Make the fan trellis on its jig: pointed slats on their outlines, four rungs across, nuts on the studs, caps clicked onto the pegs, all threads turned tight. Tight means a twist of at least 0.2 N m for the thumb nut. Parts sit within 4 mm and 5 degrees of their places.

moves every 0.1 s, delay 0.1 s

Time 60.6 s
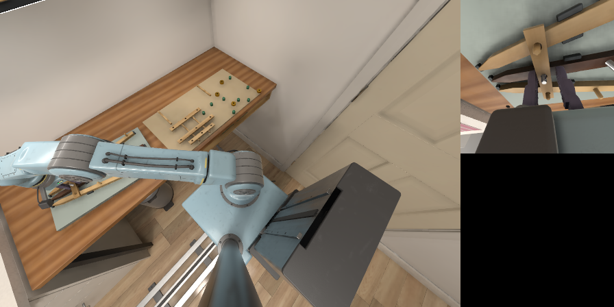C564 R333657289500600501578500563027e411581289

R498499499
R498493498
R499482499
R506475503499501500500
R518476510499503500500
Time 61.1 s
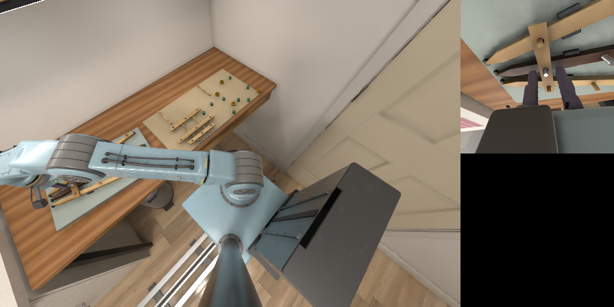C564 R333651289500600500578500563027e412580289

R528481516500507500500
R535491519500510500500
R538498521500511499500
R544500525500513499500
R551500528500515500500
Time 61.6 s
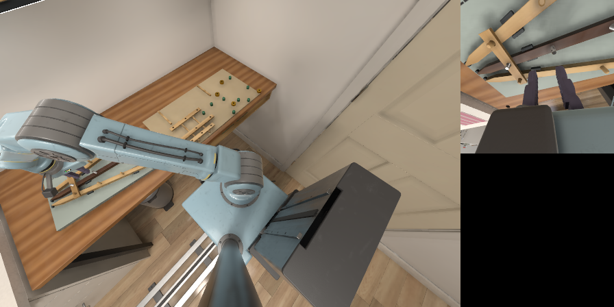C564 R351645299500600500587500549027e422558292

R556500531500517500500
R558501531500518499500
R557502531500518499500
R557501532500518499500
R557500531500518499500
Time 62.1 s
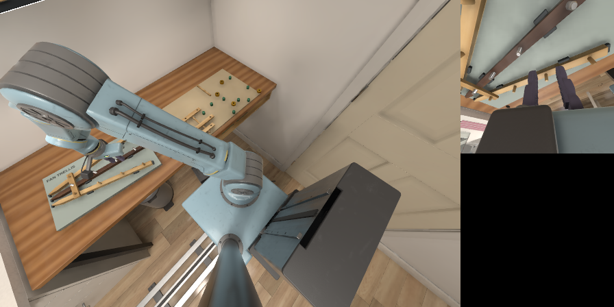C564 R381646316500600500598501518027e437539299

R558501531500518500500
R557501531500518500500
R556501531500518499500
R556501531500518499500
R557500531500518500500
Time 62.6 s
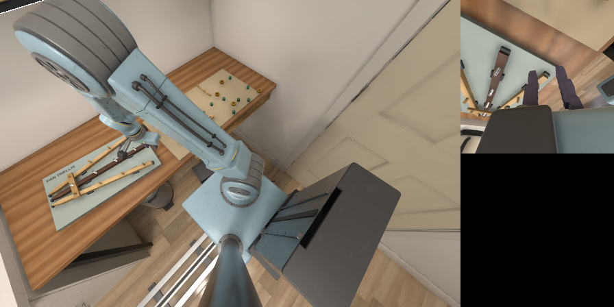C564 R413646333500600500599500483027e451529306

R557500531500517500500
R556501530500517499500
R555501530500518499500
R555500531500518500500
R551503528500517500500
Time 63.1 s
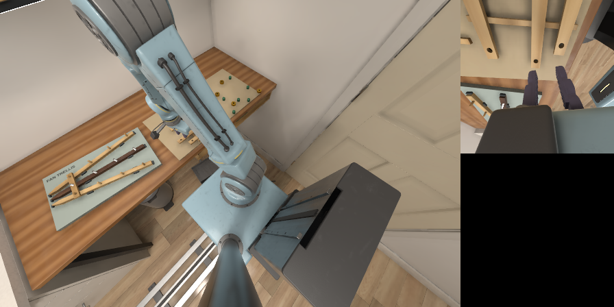C564 R444646350500600500587500451027e464523317

R542507522500516500500
R528511516500514499500
R516514509500510499500
R506512504500505500500
R502505501
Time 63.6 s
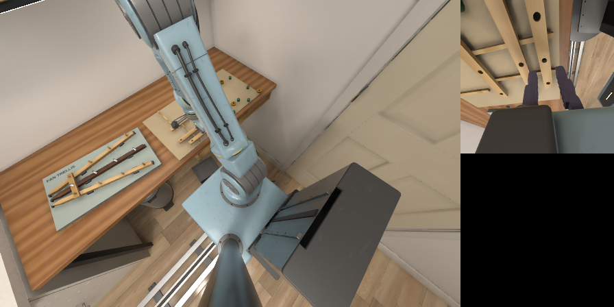C564 R461651360500600500573500431027e471525329

hold
hold
R499500500
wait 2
R501510500500500499500
R501518500
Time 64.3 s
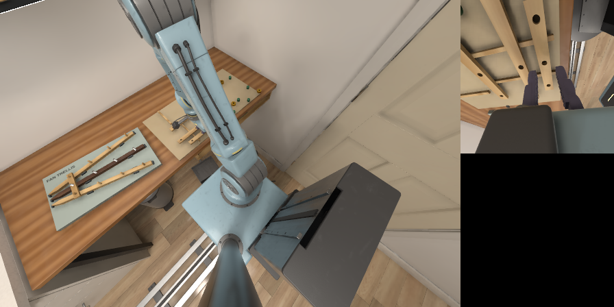C564 R461652360499600500572500431027e471525330

R501518500
R502512499
R501506499
R500502499
hold
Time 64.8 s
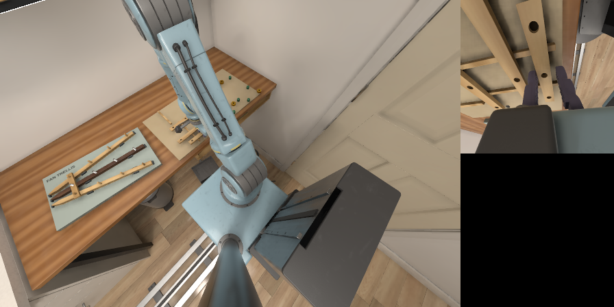C564 R461660360500600500572500431027e468530337

hold
R500500500500500500473
hold
hold
hold
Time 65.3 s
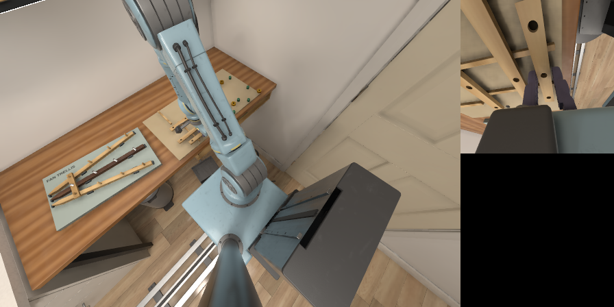C564 R461660359500600500572500431020e468530337

hold
hold
R500494500
R500486500
R500476500500499500500e509485478
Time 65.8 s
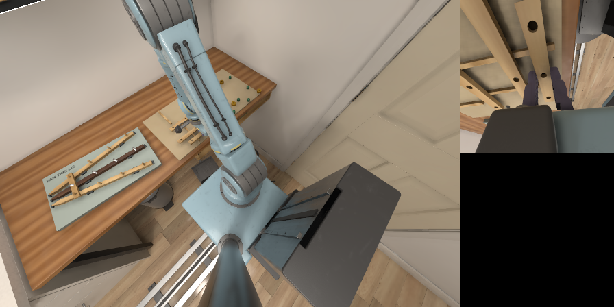C564 R461659359500600500572500431019e469529336

R498469499500497500500
R486464493500493500500
R471465486500488500500
R458478479500484500500
R450493475500482500500
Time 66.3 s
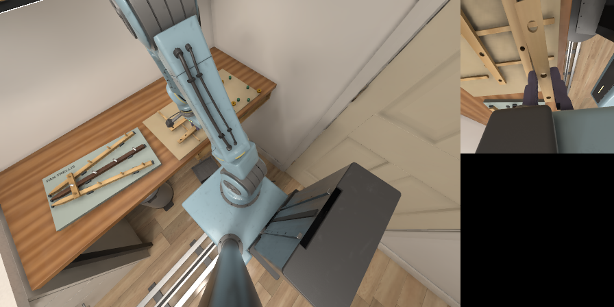C564 R455642356500600500580500439019e473520320

R446501474500480500500
R445502472500479500500
R446501472500480500500
R445501473500480500500
R446501474500480500500
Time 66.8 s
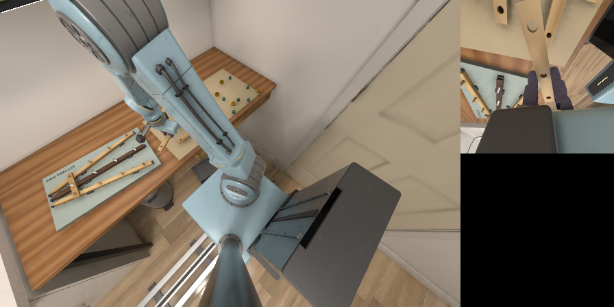C564 R426640341501600500596499473019e462523310

R446501473499480501500
R446501472499480501500
R446501473500480500500
R446501473500480500500
R446501473500480501500
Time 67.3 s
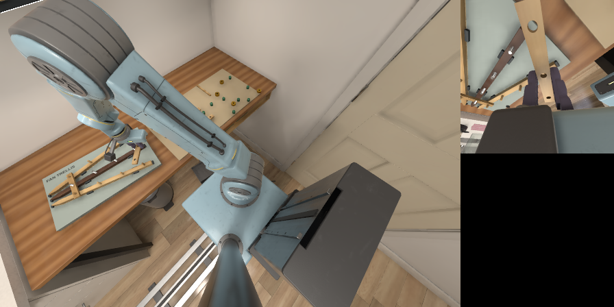C564 R397641327501600500599499511019e448530305

R446501473500480501500
R447501473500480500500
R447501473500480500500
R450502475500481501500
R458505479500485501500
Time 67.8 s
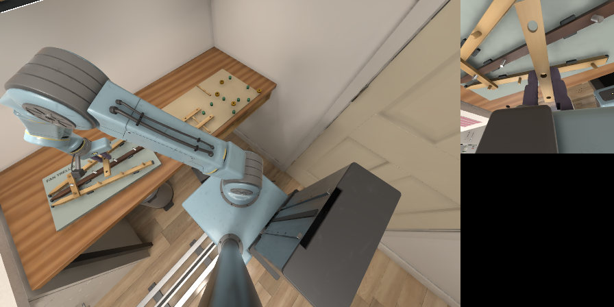C564 R367641311501600500588499548019e433544300

R466509483500489501500
R479512489499493500500
R490513496
R497509500500500501500
hold
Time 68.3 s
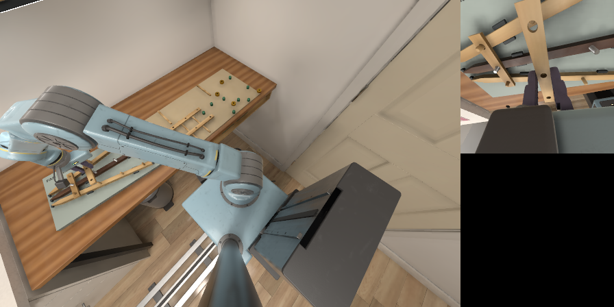C564 R351646303501600500578499563019e423557298

hold
R500500500
hold
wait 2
R500501500
R500504500
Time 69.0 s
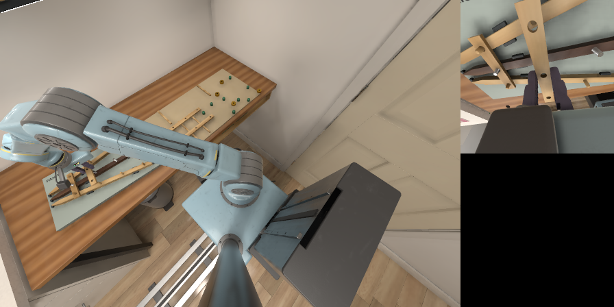C564 R351647303500600500578500563019e423557298

R500505500
R500506500
R500506499
R499506499
R500505500
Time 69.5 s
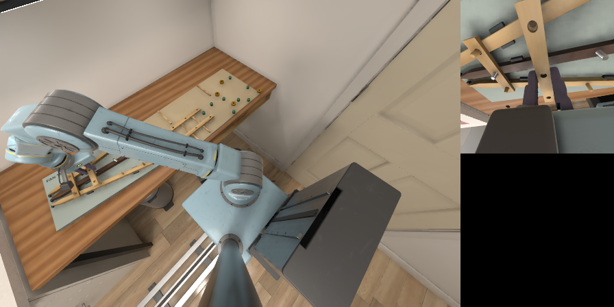C564 R351650303500600500578500563019e422558298

R500505500
R500505500
R500505500
R500506500
R500506500
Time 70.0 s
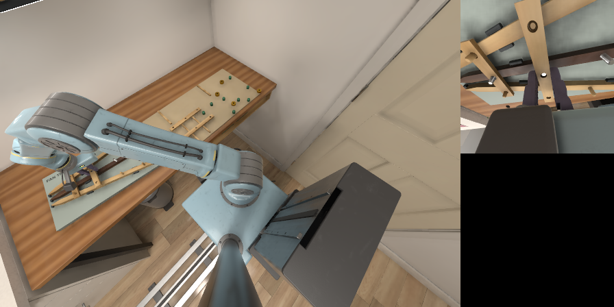C564 R351653303500600500578500563019e421560298

R500506500
R500505500
R500505500
R500505500
hold
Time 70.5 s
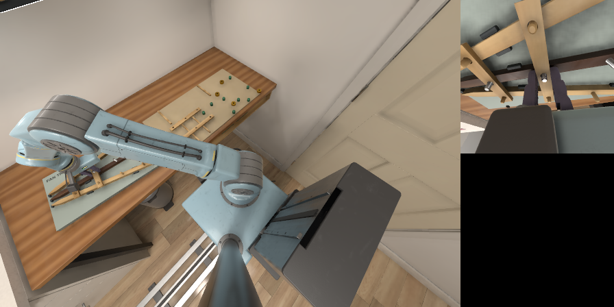C564 R351656303500600500578500563019e420561298

R500502500
hold
hold
R500500500
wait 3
R500500500500500500510
R500500500500500500508
hold
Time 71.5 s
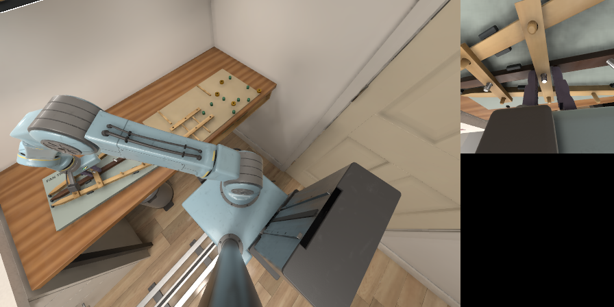C564 R351656303500600500578500563027e420562298

hold
R499500500
R498500499
R498496499
R499486499
R503477502500501500500
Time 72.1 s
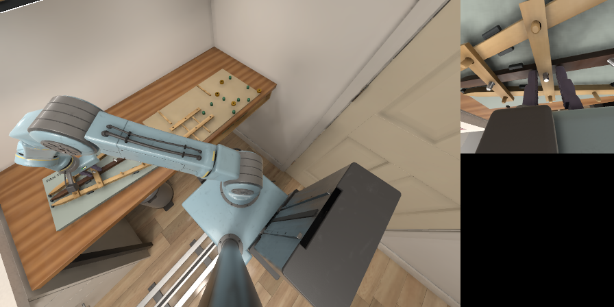C564 R351655303500600500578500563027e420562298

R512475511500504500500
R524480522500508500500
R536489534500514500500
R545497540500518499500
R548500543500521499500
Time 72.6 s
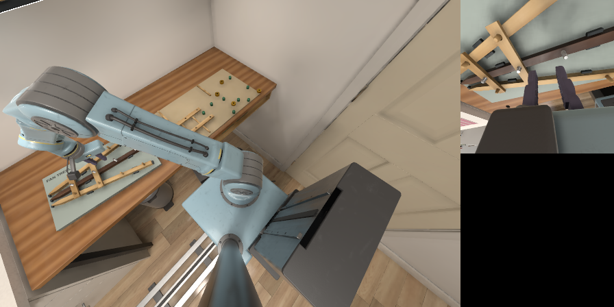C564 R363645314500600500587500549027e428550301

R548500543500522500500
R548501543500522500500
R548501544500522500500
R548501544500522500500
R548500543500521499500
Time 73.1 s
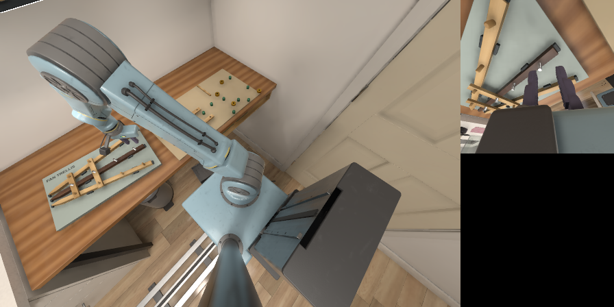C564 R389646338500600500600500509027e441538311

R548501543500522499500
R548501544500522500500
R548501543500522500500
R548500543500522500500
R547501542500522500500
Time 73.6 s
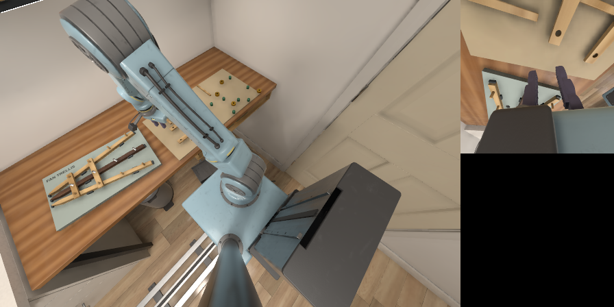C564 R416646362500600500595500468027e451533322

R545502541500522499500
R538505535500521499500
R530509527501518500500
R519513517501513500500
R509514508500508500500
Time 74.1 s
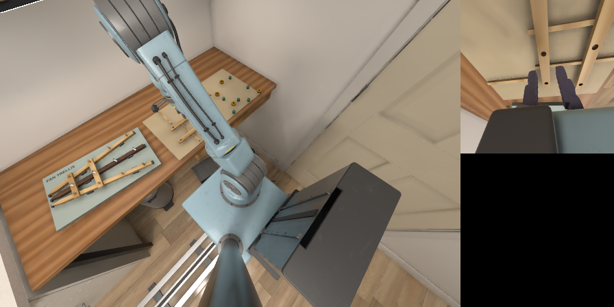C564 R437649381500600500576500435027e458534333

R502509502500504500500
hold
hold
hold
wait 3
R500510500
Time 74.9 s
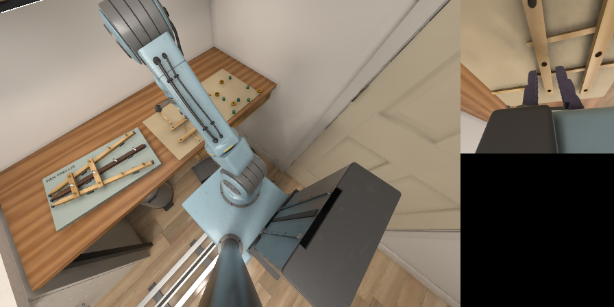C564 R438652382500600500572500431027e457536336

R500518500
R501518500
R501512499
R501506498
R501502499
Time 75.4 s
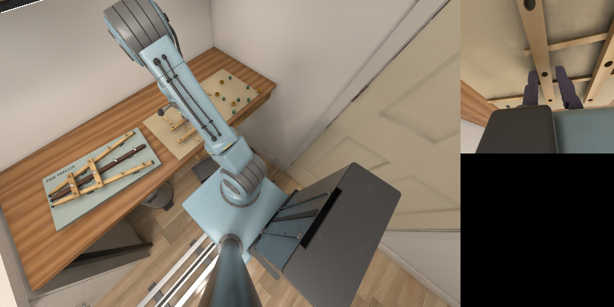C564 R438659382500600500572500431027e455540340

hold
R500500500
R500500500500500500473
hold
R500500500
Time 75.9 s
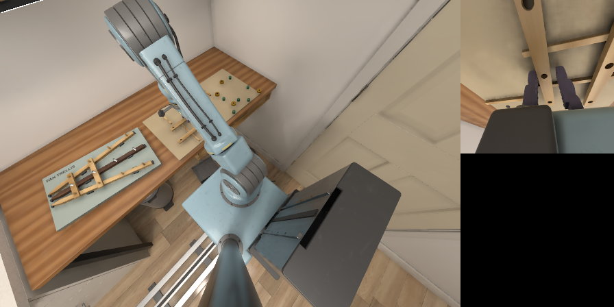C564 R438660382500600500572500431027e455540340

hold
hold
hold
hold
hold
R500494500
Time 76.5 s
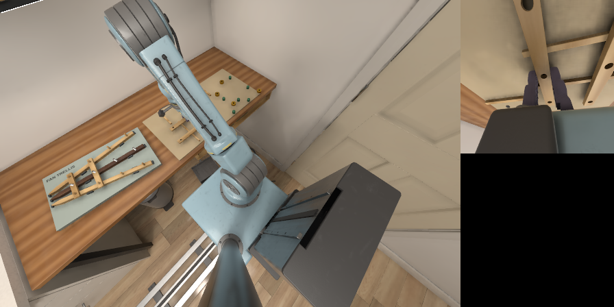C564 R438659382500600500572500431019e455540340

R500486500
R500476500500499500500
R498469498500496500500
R489464490499491499500
R477465480500485499500
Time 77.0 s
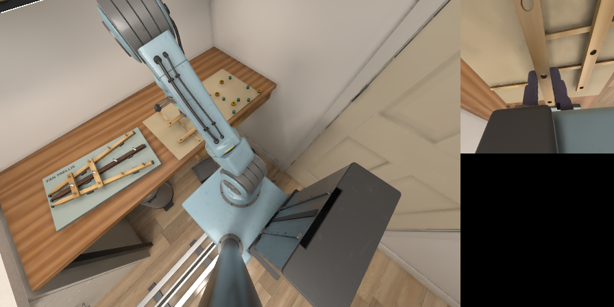C564 R438648381500600500575500434019e458535335

R466478469500479500500
R459493463500476500500
R456501460500475500500
R455502459499474500500
R456501460499474500500
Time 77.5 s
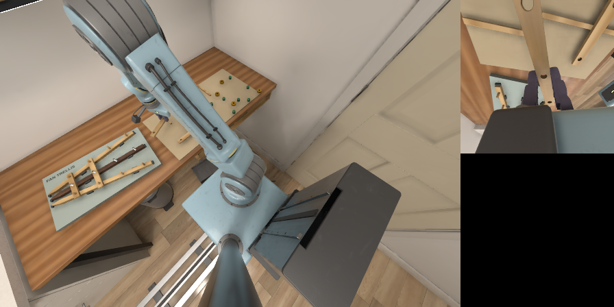C564 R417640362501600500596499471019e456530322

R456501461500475501500
R457501460500475501500
R456501460500474500500
R456502461500474500500
R456502460500475500500
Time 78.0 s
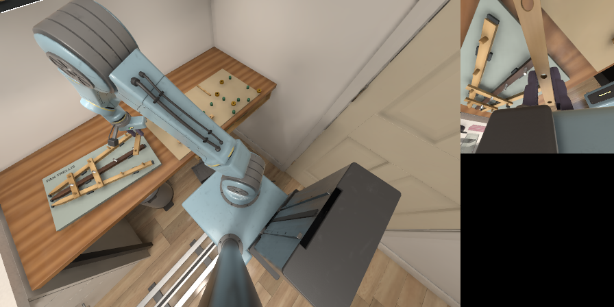C564 R393641340501600500598499520019e447533313

R457501461500475501500
R459502463500476501500
R466505469500481500500
R473508474500485500500
R483512484500492500500
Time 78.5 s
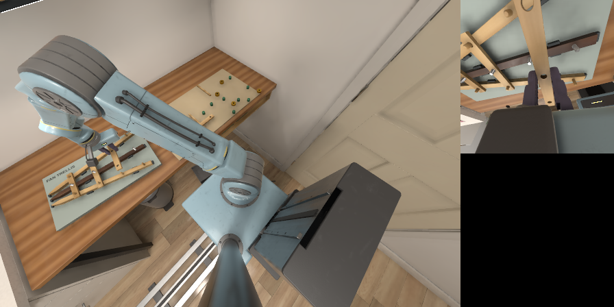C564 R372643321500600500581499559019e436541307

R492514493500497500500
R497509498
hold
hold
hold
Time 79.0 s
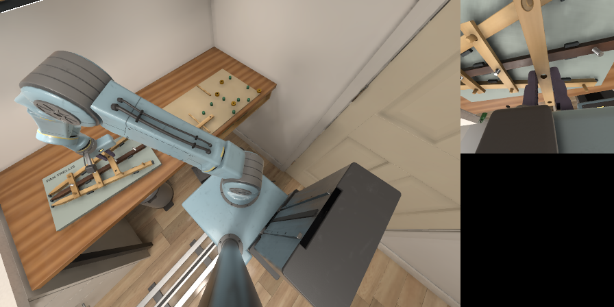C564 R368647317500600500578500563019e432546305

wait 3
R500501500
R500504501
R500506501
R500506500
R500505500
R500506500
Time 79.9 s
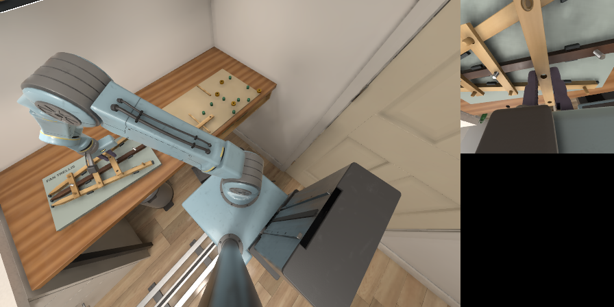C564 R368649318500600500578500563019e431547305

R500506501
R500505500
R500505500
R500505500
R500506500
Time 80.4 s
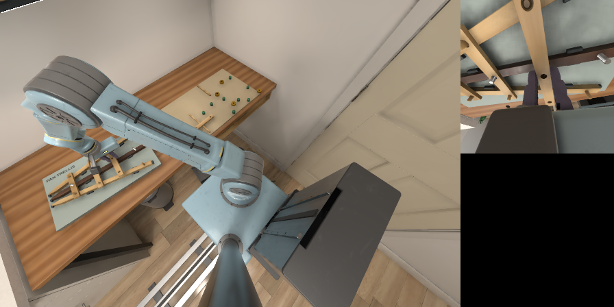C564 R368652318500600500578500563019e430548306

R500506500
R500506500
R500505500
R500505500
R500505500
